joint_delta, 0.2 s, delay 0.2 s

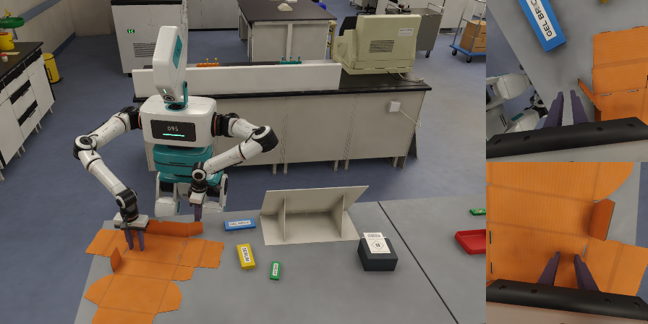R joints 93 16 -113 77 -82 69 -122, 514 -78 15, 0 0 -100, 1 -100 0, 36. L joints 111 39 -128 128 -91 56 -6, 338 143 50, 0 -8 -100, 100 1 0, 18. Torso joints 309. Base. Camera 1526 520 1164, -83 -12 -55, -15 99 1

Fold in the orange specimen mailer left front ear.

R490496495493497492498500 L499500501492505500491500 B500500500
